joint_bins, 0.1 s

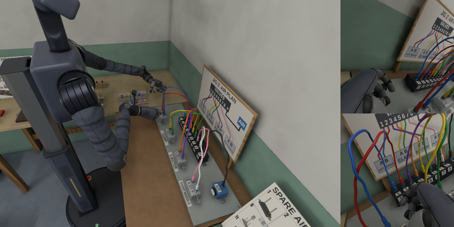R joints 10 13 -63 110 -49 -79 138, 468 12 133, 70 47 -53, 60 -80 8, 28, tips 15 17 107, 16 77 108, 6 43 74, -10 41 64, -21 40 58. L joints 38 47 -53 70 138 -52 -27, 549 184 138, -29 -83 -48, -92 38 -8, 28, tips 16 -17 107, 16 -77 108, 6 -44 74, -10 -40 66, -21 -39 59. Torso joints 787. Base. Camera 97 -815 843, 38 68 -63, 89 -46 4

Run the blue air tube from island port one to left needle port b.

121 131 126 140 123 119 127 75 128 128 128 128 128 128 128 128 128 128 128 128 128 128 128 119 136 130 143 130 135 127 76 128 128 128 128 128 128 128 128 128 128 128 128 128 128 128 128 128 128 128
